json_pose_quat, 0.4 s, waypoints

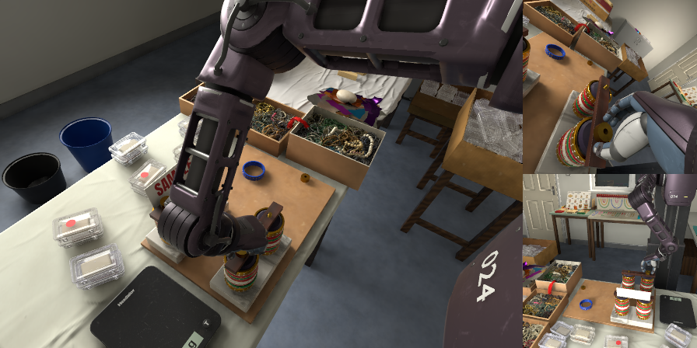R 351 -146 177, 0 0 -100, -44 -90 0, 33, tips 13 17 105, 20 62 105, 6 62 105, -8 34 55, -18 33 50. Base. Camera 222 107 693, 26 -63 -73, -89 -46 8
{"arm": {"position": [0.351, -0.146, 0.177], "rotation": [0.000, 0.974, -0.225, 0.002], "gripper": 0.033, "thumb": [0.013, 0.017, 0.105], "index": [0.020, 0.062, 0.105], "middle": [0.006, 0.062, 0.105], "ring": [-0.008, 0.034, 0.055], "little": [-0.018, 0.033, 0.050]}, "base": [0.000, 0.000, 0.000]}

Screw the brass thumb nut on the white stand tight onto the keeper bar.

{"arm": {"position": [0.350, -0.147, 0.176], "rotation": [0.001, 0.974, -0.227, 0.002], "gripper": 0.020, "thumb": [0.013, 0.023, 0.105], "index": [0.020, 0.055, 0.106], "middle": [0.005, 0.056, 0.105], "little": [-0.017, 0.033, 0.049]}, "base": [0.000, 0.001, -0.001]}
